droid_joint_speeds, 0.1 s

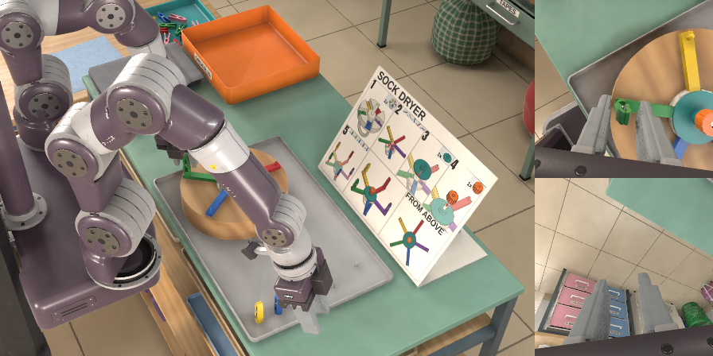R joints 46 -11 42 111 0 21 6, 296 -434 1151, 20 -21 -96, 78 63 2, 33. L joints -14 -6 81 93 -78 15 -40, 336 179 980, 21 22 -95, 77 -64 2, 30. Torso joints 861. Base. Camera -159 -1072 2247, 35 62 -71, 87 -49 1

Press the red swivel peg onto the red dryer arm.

[0.00, 0.00, 0.00, 0.00, 0.00, 0.00, 0.00, 0.65, 0.00, 0.00, 0.00, 0.00, 0.00, 0.00, 0.00, 0.68, 0.000, 0.000, 0.000, 0.00]
